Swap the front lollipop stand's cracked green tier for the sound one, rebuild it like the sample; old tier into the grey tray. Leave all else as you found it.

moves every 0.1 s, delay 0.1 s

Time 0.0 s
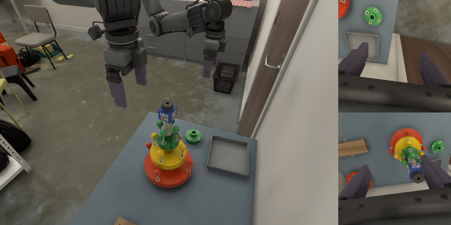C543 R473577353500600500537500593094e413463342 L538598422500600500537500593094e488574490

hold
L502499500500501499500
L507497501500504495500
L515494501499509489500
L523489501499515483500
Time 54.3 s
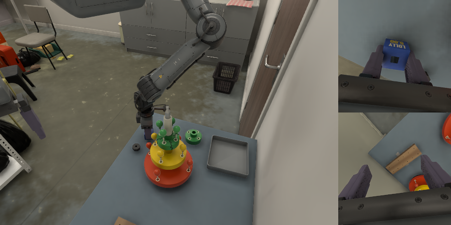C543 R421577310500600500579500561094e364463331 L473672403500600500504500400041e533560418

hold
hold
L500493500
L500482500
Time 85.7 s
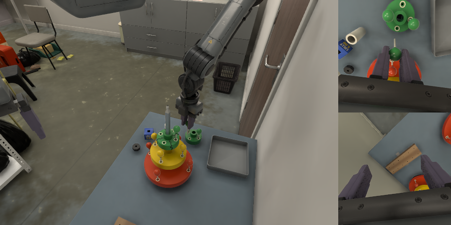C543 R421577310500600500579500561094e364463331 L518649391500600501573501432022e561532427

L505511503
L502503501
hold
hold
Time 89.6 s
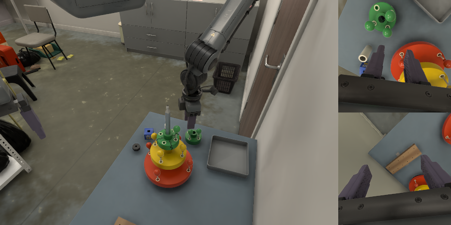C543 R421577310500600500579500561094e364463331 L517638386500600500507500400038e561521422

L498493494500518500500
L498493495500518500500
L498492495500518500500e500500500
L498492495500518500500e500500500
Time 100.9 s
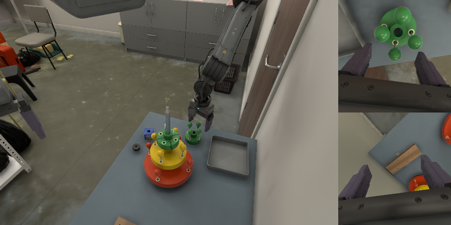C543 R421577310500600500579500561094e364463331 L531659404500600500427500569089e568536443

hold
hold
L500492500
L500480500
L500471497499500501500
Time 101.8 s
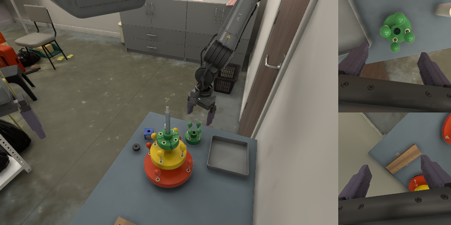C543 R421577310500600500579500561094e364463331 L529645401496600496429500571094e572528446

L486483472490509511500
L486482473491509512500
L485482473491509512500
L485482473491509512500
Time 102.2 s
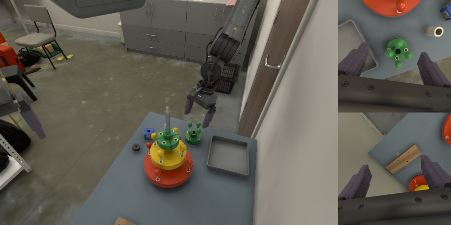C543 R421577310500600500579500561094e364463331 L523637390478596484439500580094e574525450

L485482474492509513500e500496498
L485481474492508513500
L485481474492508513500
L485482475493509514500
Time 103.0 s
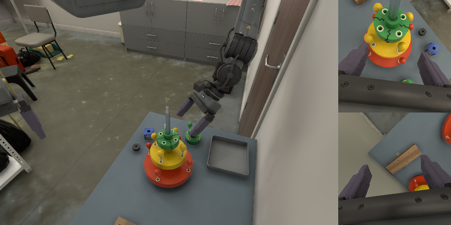C543 R421577310500600500579500561094e365463331 L510620366436573475464500593094e571526443

L492491488497505507500
L496495494498502504500
hold
hold
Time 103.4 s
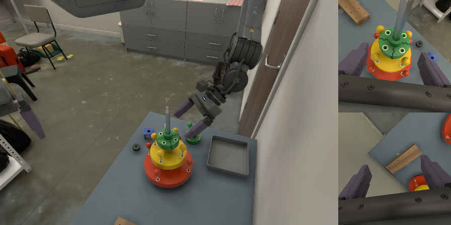C543 R421577310500600500579500561094e364463331 L507616361428566477469500595094e570527441

hold
L493507497500501500500
L486514495
L480518494
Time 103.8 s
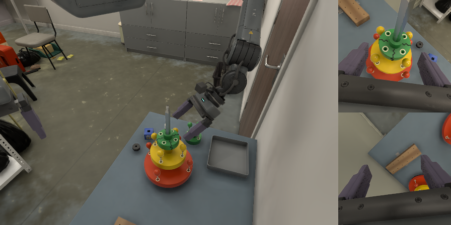C543 R421577310500600500579500561094e364463331 L505618360428566477470500595094e570527440

L480518494
L482516494
L485514495
L488511497
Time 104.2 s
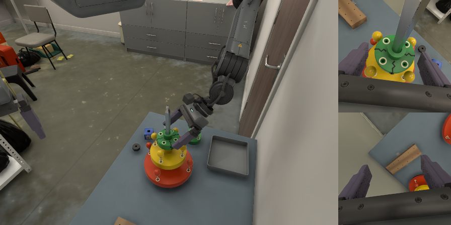C543 R421577310500600500579500561094e365463331 L496625358428566477470500595094e565533434

L492508498
L496504498
hold
L500500500
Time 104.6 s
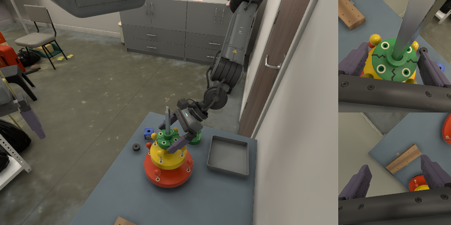C543 R421577310500600500579500561094e365463331 L493628357428566477470500595094e563536432

hold
L500500501500500500477
hold
hold
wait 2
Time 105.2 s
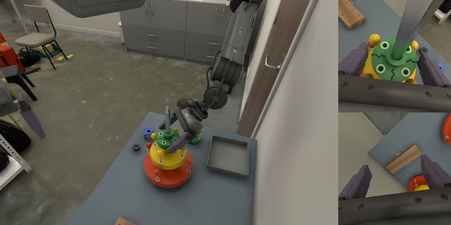C543 R421577310500600500579500561094e364463331 L493628357428566477470500595090e563536432

hold
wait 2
L500498500500500500493
L500488500
L500475499
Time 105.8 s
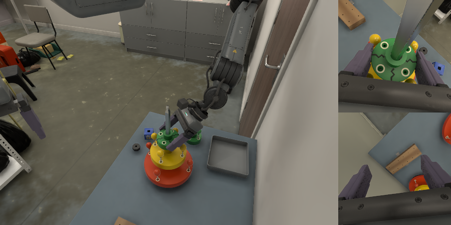C543 R421577310500600500579500561094e364463331 L493628357428566477470500595077e563536432

L500465499
L500459500
L500457500
L500457500
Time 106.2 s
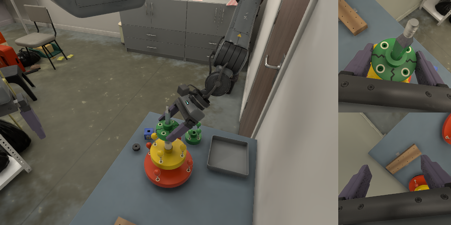C543 R421577310500600500579500561094e364463331 L493614357428566477470501595077e567529435

L500457500
L500457500
L500457500e506476505
L501459500e505475506
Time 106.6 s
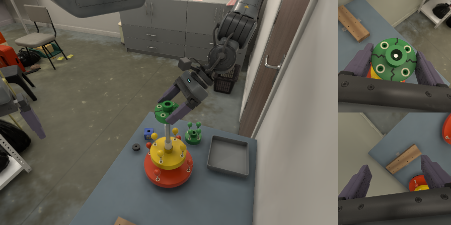C543 R421577310500600500579500561094e364463331 L493593357428566477470501595077e571516439

L507466501501499500500e505482509
L515476502501496500500e506489516
L528489504500493501500e509496524
L539502507500490501500e510501531
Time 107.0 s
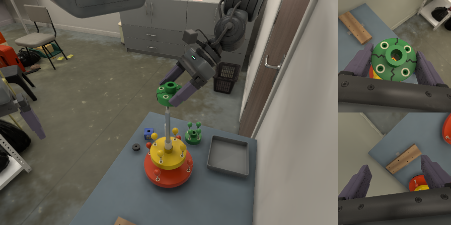C543 R421577310500600500579500561094e364463331 L498579358429566474466500594077e574511446

L544515508500487500500e509505533
L543526507500485500500
L539534506500485500500
L534540504500486500500
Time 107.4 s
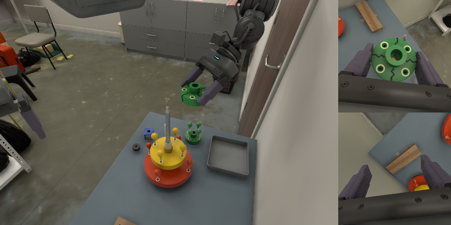C543 R421577310500600500579500561094e364463331 L515585361435566463450500587077e577513457

L529544503499487500500
L526547504499487499500
L525547504500487499500
L525547503500487500500
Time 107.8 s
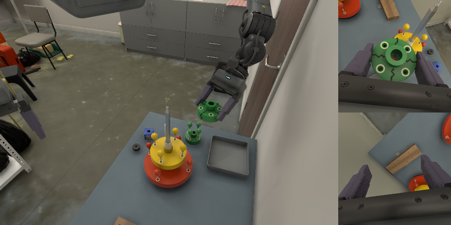C543 R421577310500600500579500561094e364463331 L528605362444565450434500575077e577522464

L525547503500487500500
L525547504500486500500
L525547504500486500500
L525547503500487500500e491523498
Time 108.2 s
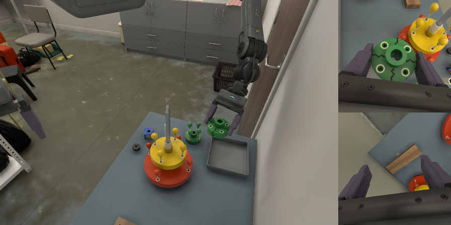C543 R421577310500600500579500561094e364463331 L540626364455566440420500560077e574533467

L525546503500487499500
L525546503500487499500
L523544504500488500500
L520539503500489500500
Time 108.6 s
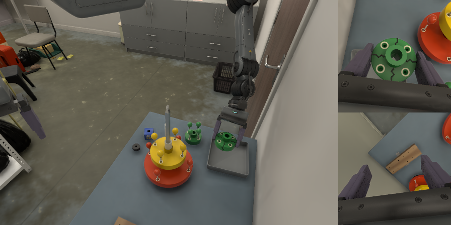C543 R421577310500600500579500561094e364463331 L551647366468566432410500543077e569545465

L516529502500492500500
L510519502500495499500
L506508500500497499500
hold
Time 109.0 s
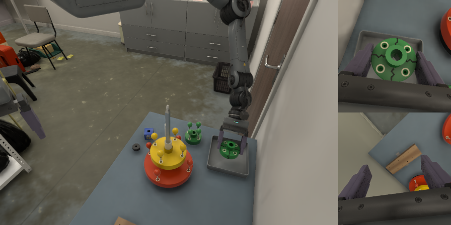C543 R421577310500600500579500561094e364463331 L558660367476566429405500532077e564554463

hold
L500500500
L500502500
L499511500
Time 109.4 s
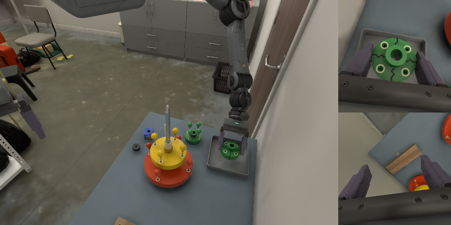C543 R421577310500600500579500561094e364463331 L559661367477566428405500530077e564554463

L499520500
L499522500
L500518500
L501513500
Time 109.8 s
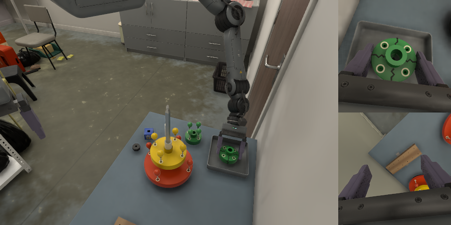C543 R421577310500600500579500561094e364463331 L558669367477566428405500531077e558561459

L500509500
hold
L500501500
hold
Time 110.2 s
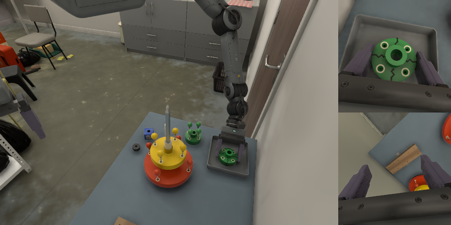C543 R421577310500600500579500561094e364463331 L558672367477566428405500531077e556562458

hold
L500500500500500500517
hold
hold
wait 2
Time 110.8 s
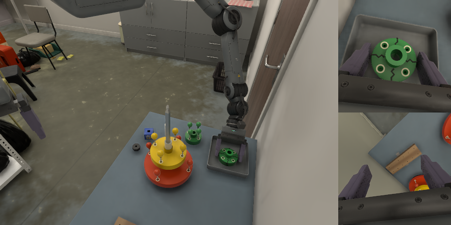C543 R421577310500600500579500561094e364463331 L558672367477566428405500531094e556562458

hold
L500498500
L501488504
L502477509
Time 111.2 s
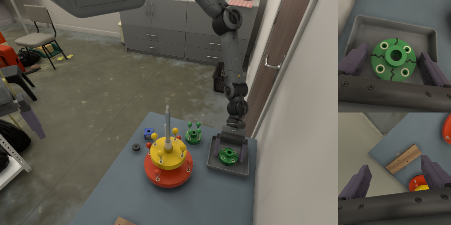C543 R421577310500600500579500561094e364463331 L558671367477566428405500531094e557562458

L502466516500499500500
L496459521499497501500
L485462527498495501500
L475469531498493501500
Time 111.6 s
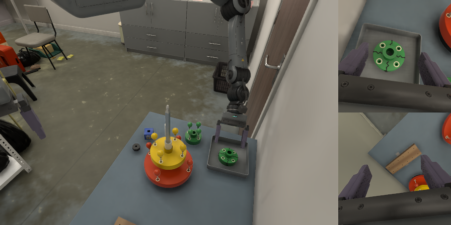C543 R421577310500600500579500561094e364463331 L558655375480565427404500527094e566551470

L468476534497492501500
L467482535497491501500
L466491537497491501500e496496529
L465498537496491501500
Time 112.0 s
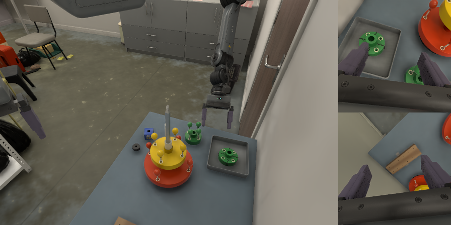C543 R421577310500600500579500561094e364463331 L544645390489562423401500514094e568545489

L465507537496491500500
L467515535497491500500
L472526529498493500500
L479533522498495500500
